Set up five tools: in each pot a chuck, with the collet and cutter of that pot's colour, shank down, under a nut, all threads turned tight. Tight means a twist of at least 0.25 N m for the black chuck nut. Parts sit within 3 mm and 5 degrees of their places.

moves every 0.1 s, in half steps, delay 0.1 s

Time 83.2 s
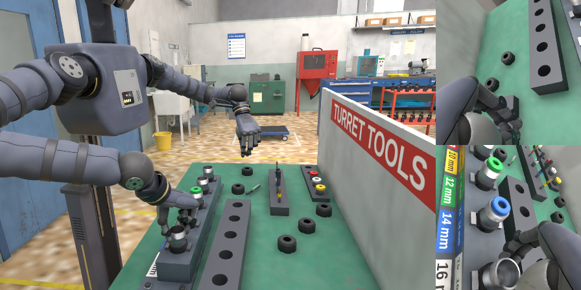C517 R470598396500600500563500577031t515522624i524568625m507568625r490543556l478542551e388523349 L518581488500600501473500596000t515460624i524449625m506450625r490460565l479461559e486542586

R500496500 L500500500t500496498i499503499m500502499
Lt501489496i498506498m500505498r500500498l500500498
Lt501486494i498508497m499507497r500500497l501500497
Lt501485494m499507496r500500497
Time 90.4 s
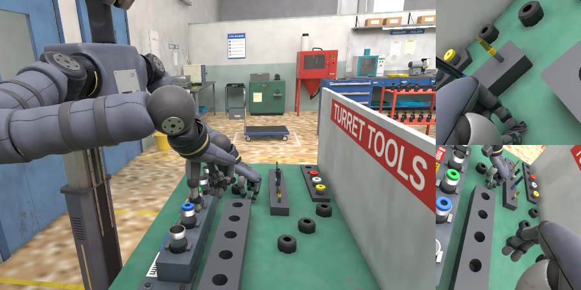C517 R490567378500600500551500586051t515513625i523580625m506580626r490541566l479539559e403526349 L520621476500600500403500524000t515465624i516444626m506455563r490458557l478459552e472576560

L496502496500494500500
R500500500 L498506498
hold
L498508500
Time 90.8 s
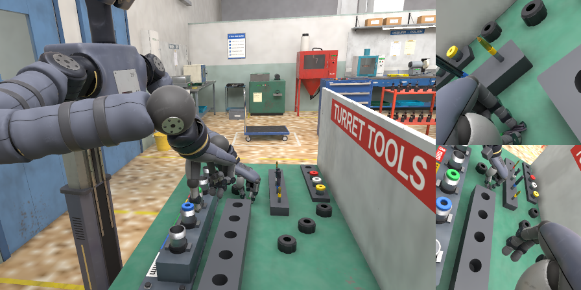C517 R490567378500600500551500586051t515513625i523580625m506580626r490541566l479539559e403526349 L520621475500600500402500520000t515465624i516444626m506455563r490457556l478458551e471577558

hold
hold
L500500500500500500500
hold
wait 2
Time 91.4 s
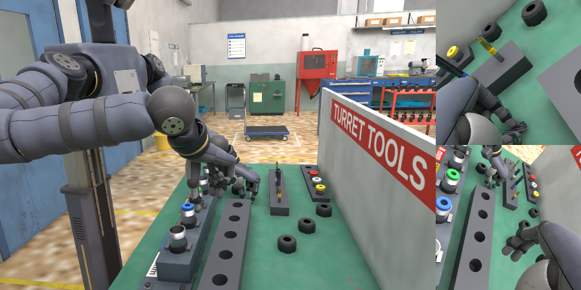C517 R490567378500600500551500586051t515513625i523580625m506580626r490541566l479539559e403526349 L520621475501600500402501520000t515465624i516444626m506455563r490457556l478458551e471577558

L500500500
L500500500
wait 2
Lt503489497i502509497
L500504500t501496499i501504499
L498508500t500501500i500499500
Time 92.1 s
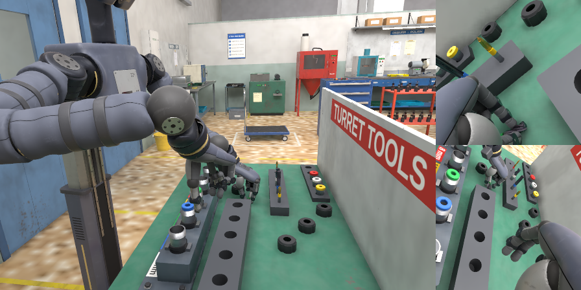C517 R490567378500600500551500586051t515513625i523580625m506580626r490541566l479539559e403526349 L520620475501600500402501520000t515465624i516444626m506455563r490457556l478458551e471577558

L498508500500500502500t499502500i499498500
Lt500503500i499497500
Lt500503500i499496500
Lt501510500i499486500m500500502r500502504l500501503
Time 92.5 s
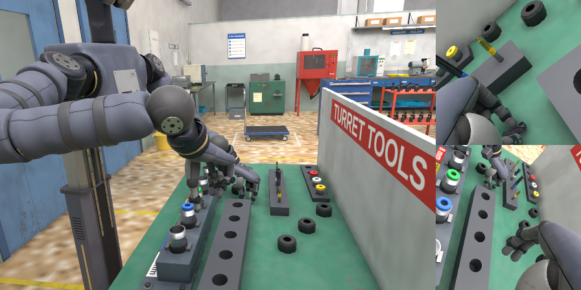C517 R490567378500600500551500586051t515513625i523580625m506580626r490541566l479539559e403526349 L520621475500600499402501520004t515468624i516443626m506455563r490457556l478458551e471577558

Lt500517500i499478499m500501507r500501503
Lt500519499i499477498m500500505r500502507l501502506
Lt500515499i500482498m500500503l500501503
Lt500511499i500495500m500500505r500500504l500500503
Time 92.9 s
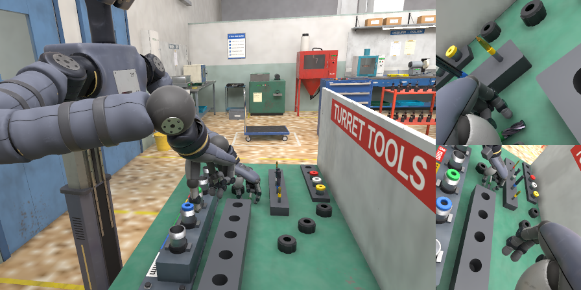C517 R490567378500600500551500586051t515513625i523580625m506580626r490541566l479539559e403526349 L520621475500600499402500520025t515480624i515425625m506456568r490459560l478460554e471577558

Lt500507500i500505502r500500502l500500502
Lt500504501i500508502m500501505r500500502
Lt500497501i500505501m500500502r500501502l501501502
Lt500494501i500505500l501501502
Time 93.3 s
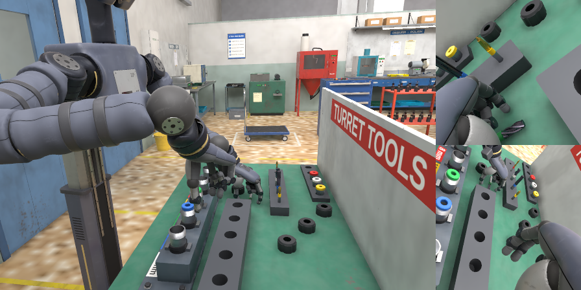C517 R490567378500600500551500586051t515513625i523580625m506580626r490541566l479539559e403526349 L520621475500600499402500520038t515491623i515421625m506456573r490459564l478460558e471577558

L498500502t500494501i500505500
L498492502t500495500
L500476502t500496500
L500460500t500496500
